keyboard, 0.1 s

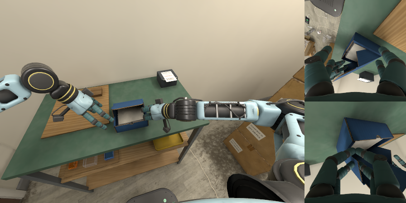R -32 429 334, -65 61 45, -72 -32 -62, 0, tips 19 -6 131, 19 7 130, -19 9 132, -19 -8 130. L -207 371 273, 36 92 14, -65 14 74, 104, tips 18 60 131, 19 -60 131, -19 -59 131, -19 60 131. Base. Head -15 47. Camera 522, 0 73 68, 100 0 0

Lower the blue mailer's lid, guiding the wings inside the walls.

L> d9 r3 w4 k2 e4 j3
